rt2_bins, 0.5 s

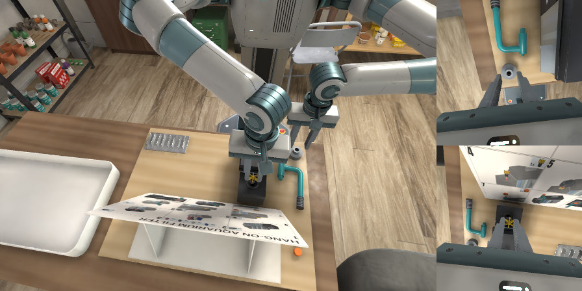R 682 -10 142, 0 0 -100, -1 -100 0, 22. L 511 133 76, 0 0 -100, 1 -100 0, 40. Base. Camera 968 -35 696, -55 -13 -82, -16 99 -5

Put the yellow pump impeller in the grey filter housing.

0 128 127 127 128 128 128 254 128 128 128 128 128 128 176 128 128 128
